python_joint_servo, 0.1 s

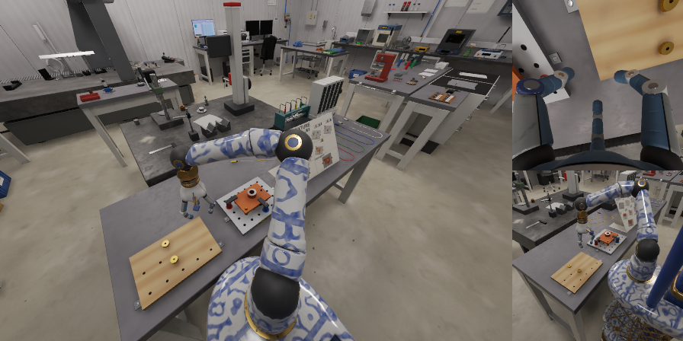R joints 58 51 89 113 -50 73 4, 452 37 111, -2 6 -100, 71 71 2, 65, tips 0 -47 147, 32 18 147, -33 19 147. Torso joints 525. Base. Camera 5 100 684, 57 -45 -68, -62 -79 0
arm.servo_j([1.006, 0.893, 1.550, 1.972, -0.879, 1.279, 0.069])
arm.gripper.move(0.065)
arm.move_thumb(0.000, -0.047, 0.147)
arm.move_index(0.032, 0.018, 0.147)
arm.move_middle(-0.033, 0.019, 0.147)
torso.move(0.525)
base.move(0.000, 0.000, 0.000)

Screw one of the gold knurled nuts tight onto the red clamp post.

arm.servo_j([0.912, 0.925, 1.552, 1.971, -0.923, 1.296, 0.000])
arm.gripper.move(0.052)
arm.move_thumb(0.000, -0.035, 0.146)
arm.move_index(0.028, 0.016, 0.146)
arm.move_middle(-0.028, 0.016, 0.146)
torso.move(0.526)
